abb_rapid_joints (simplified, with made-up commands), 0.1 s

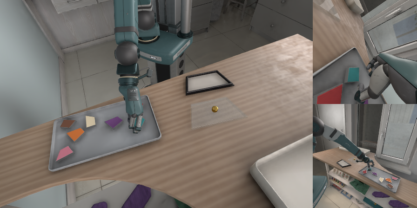R joints -32 20 112 0 -28, 558 314 30, 36 -11 -93, 57 81 12, 32, tips 15 15 108, 16 79 109, 6 44 75. Torso joints 491. Base. Camera 735 601 530, -46 -42 -78, -58 81 -9
MoveAbsJ [-32.5,20.0,112.1,-0.2,-28.5], v10, fine, tool0;
g_MoveTo 31.8;
Set_thumb [15.5,14.7,108.0];
Set_index [15.5,79.5,108.7];
Set_middle [6.1,43.5,74.6];
Set_torso [490.8];
Set_base [0.0,0.0,0.0];

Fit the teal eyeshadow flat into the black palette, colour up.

MoveAbsJ [-31.8,19.4,112.4,0.7,-13.7], v40, fine, tool0;
g_MoveTo 32.0;
Set_thumb [15.2,14.5,107.8];
Set_index [15.1,79.6,108.7];
Set_middle [6.1,43.5,74.7];
Set_base [0.1,0.0,0.0];
